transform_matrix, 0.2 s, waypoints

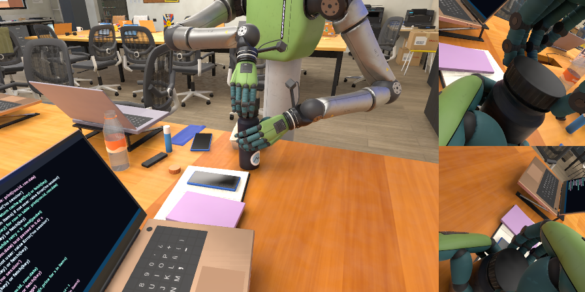R 425 181 199, 0 -1 -100, 78 62 -1, 53, tips 15 13 124, 21 81 125, 3 82 125, -13 76 121, -28 88 110. L 431 163 115, 28 -86 -43, -95 -31 0, 46, tips 15 -17 124, 21 -76 125, 4 -78 125, -13 -84 121, -27 -84 109. Camera 1053 717 489, -61 -65 -45, -72 69 -2
right matrix: -0.624 0.781 -0.004 0.425 0.781 0.624 -0.008 0.181 -0.004 -0.008 -1.000 0.199; gripper: 0.053; thumb: 0.015 0.013 0.124; index: 0.021 0.081 0.125; middle: 0.003 0.082 0.125; ring: -0.013 0.076 0.121; little: -0.028 0.088 0.110
left matrix: 0.130 -0.952 0.276 0.431 -0.415 -0.305 -0.857 0.163 0.900 -0.003 -0.435 0.115; gripper: 0.046; thumb: 0.015 -0.017 0.124; index: 0.021 -0.076 0.125; middle: 0.004 -0.078 0.125; ring: -0.013 -0.084 0.121; little: -0.027 -0.084 0.109

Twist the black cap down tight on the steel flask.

right matrix: -0.433 0.901 0.007 0.427 0.901 0.433 -0.008 0.182 -0.010 0.003 -1.000 0.199; gripper: 0.038; thumb: 0.017 0.044 0.117; index: 0.020 0.063 0.122; middle: 0.004 0.069 0.122; little: -0.028 0.089 0.110
left matrix: 0.130 -0.951 0.279 0.430 -0.413 -0.308 -0.857 0.163 0.901 -0.004 -0.433 0.115; gripper: 0.031; thumb: 0.016 -0.044 0.118; index: 0.021 -0.061 0.123; middle: 0.004 -0.069 0.123; ring: -0.012 -0.080 0.121; little: -0.027 -0.082 0.109
